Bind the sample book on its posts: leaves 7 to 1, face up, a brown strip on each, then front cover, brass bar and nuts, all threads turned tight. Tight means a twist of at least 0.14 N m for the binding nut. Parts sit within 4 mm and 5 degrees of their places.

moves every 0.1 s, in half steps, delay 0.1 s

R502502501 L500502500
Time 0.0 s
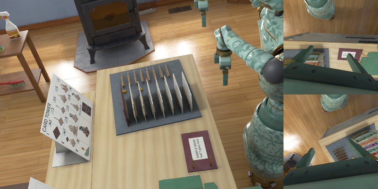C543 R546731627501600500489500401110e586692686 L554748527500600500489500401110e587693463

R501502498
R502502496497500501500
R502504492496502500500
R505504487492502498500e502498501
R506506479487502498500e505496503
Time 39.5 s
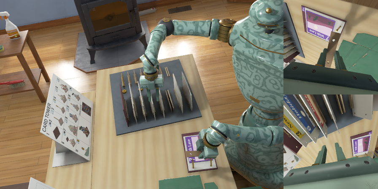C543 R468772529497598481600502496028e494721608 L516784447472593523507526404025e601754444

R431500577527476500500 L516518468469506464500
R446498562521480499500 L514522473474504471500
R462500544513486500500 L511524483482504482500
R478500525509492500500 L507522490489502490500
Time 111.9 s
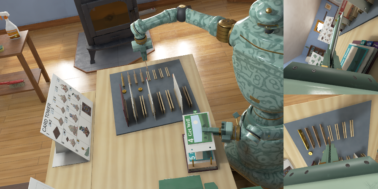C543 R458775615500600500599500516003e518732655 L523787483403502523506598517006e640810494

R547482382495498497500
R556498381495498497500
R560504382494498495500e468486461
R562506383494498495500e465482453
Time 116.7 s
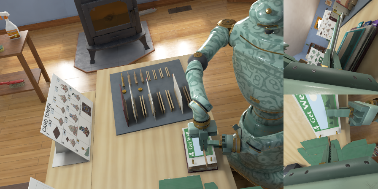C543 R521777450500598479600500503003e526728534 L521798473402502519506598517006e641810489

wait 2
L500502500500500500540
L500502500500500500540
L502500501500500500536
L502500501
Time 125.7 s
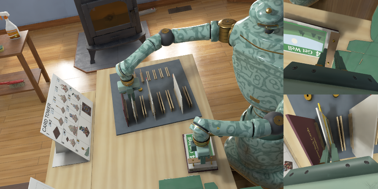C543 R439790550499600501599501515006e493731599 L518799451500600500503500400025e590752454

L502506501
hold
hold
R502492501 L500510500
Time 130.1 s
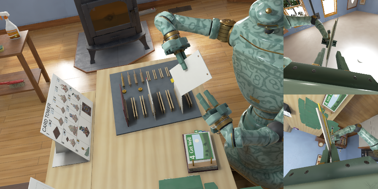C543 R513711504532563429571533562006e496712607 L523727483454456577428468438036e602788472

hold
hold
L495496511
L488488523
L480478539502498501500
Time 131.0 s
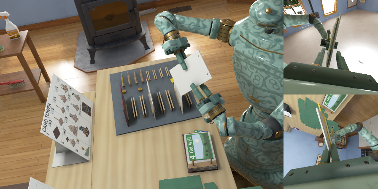C543 R513710505532563429571533562006e496712607 L517720494453455576429467437036e595786478

L495496511
hold
hold
L502502501500500500464
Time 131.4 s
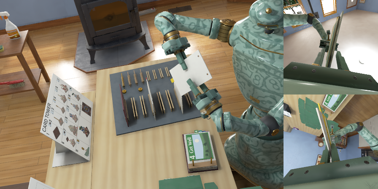C543 R513710504532563429571533562006e496712607 L515718496453455576429467437036e594785479

hold
hold
hold
L501500498
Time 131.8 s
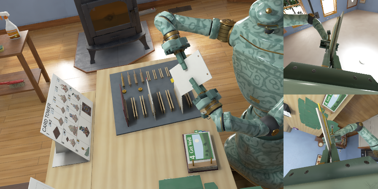C543 R513710504532563430571533562006e496712607 L515719497453455576429467438006e594785479

hold
hold
R502502501500500500518
hold
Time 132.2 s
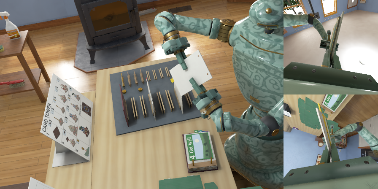C543 R513710504532563429571533562006e496712607 L515718496454456577429467438006e594785478

hold
hold
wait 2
R501500503
R496492512
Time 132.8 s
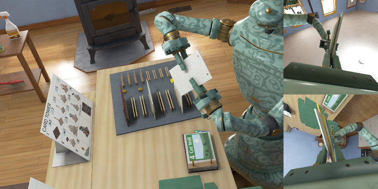C543 R513711504532563429571533562024e496712607 L515718496453455576429467437006e595785479

R492482525
R483470543500502500500
R475468554503502499500 L502502501
R467494560509506500500 L503508499505500496500
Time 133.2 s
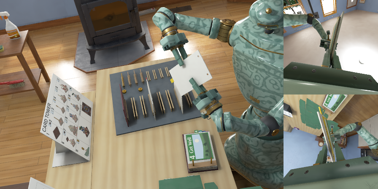C543 R511706510532563429572533561024e497711610 L515718496453455576429467437006e595785479

R460526565515510501500 L502516496512500490500
R453552575520514501500 L504526493521502481500
R447566583523518503500e515514559 L505536491529504474500
R445570586526518502500 L506546488533502470500
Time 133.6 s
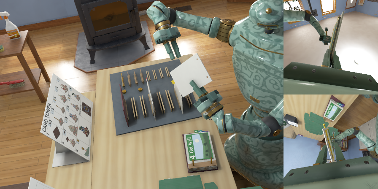C543 R502710524526570434576527559024e499713620 L516722495450453572427479435006e597789480

R443570585526518502500 L507550486537502467500
R443572585526518502500 L505552485538504465500
R442572587527518500500 L505552485538504465500
R444570588527518500500 L505552487538504465500e542530524
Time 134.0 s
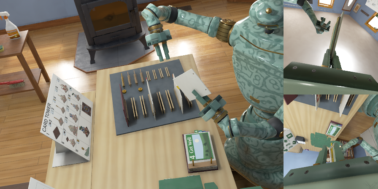C543 R487727546516583446584517551024e503719635 L517734492437449558425521437006e610799486

R445568586526518502500 L505554487536504465500
R445568586526518502500 L505554487536502465500
R445568586528520503500 L506554488536502465500
R445568586528520503500 L506554488536502465500
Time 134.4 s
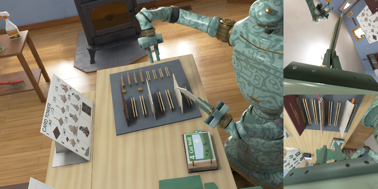C543 R476740562510591459590509542024e506723640 L518744489425453546434553448006e617804489

R444568588528518503500 L505554489536500465500
R444568588529518501500 L507556490535500462500e543512499
R445566586529520501497 L507556490535500462500
R446568589528520503500 L507558490537498463500
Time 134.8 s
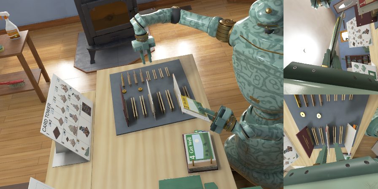C543 R463755582504597478595503530024e508726644 L519756486413465535453582467006e628807489

R450568589525516504500 L506558492537498463500
R460568587521512504500 L506556492537498463500e521506515
R469570583514510503500 L508560493537498463500e514506525
R479568577508506502500 L508564493535498466500e514506525
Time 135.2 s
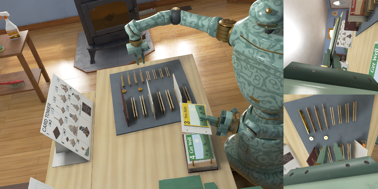C543 R452770601501600496598499518021e509729646 L520769484405483526480598492006e635809490

R485564569505502503500 L507564495531498471500e511506522
R489564566 L506560496523498476500
R491560565 L504550497514500485500
R493550557 L503536499508500493500
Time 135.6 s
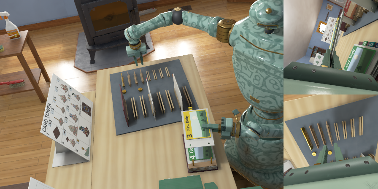C543 R449785617501600500599499515021e513732651 L522782483402500522503599515006e638810495

R493540544 L501522498
R496526525 L500510500
R499514511
R500506504
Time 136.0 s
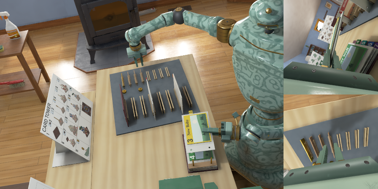C543 R447794627500600500599500515021e515734653 L522787483402502522506598518006e639810495

L502502501
hold
hold
R500512500
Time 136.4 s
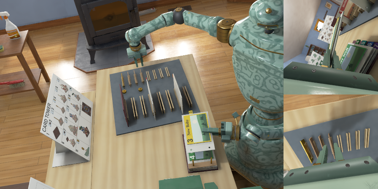C543 R447794627500600500599500515021e515734653 L522788483402502522506598518006e639810495

R500526500
R498544499
R499556497500498500500
R499552497
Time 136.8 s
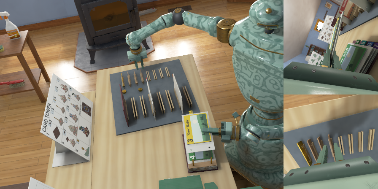C543 R446801627500600500599500515021e514734652 L522788483402502522506598518006e639810495

R500540500
R502522501
R502508501
hold
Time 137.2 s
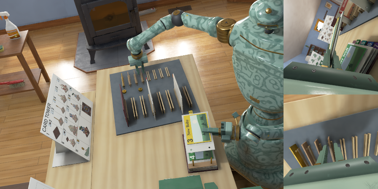C543 R446808627500600500599500516021e513736650 L522788483402502522506598518006e639810495

hold
R500502500500500500479
hold
hold
hold
